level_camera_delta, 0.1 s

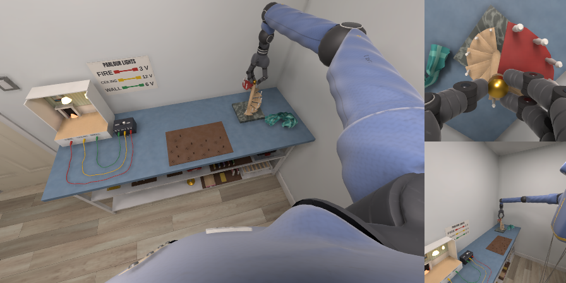R 279 651 944, 0 100 0, -75 0 66, 14, tips 0 -19 175, 15 19 178, -15 17 178. Base. Head -14 54. Camera 934, 0 82 58, 100 0 0

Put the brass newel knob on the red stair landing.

R499502499500550500486t500507498i500495499m500494498 B500500500
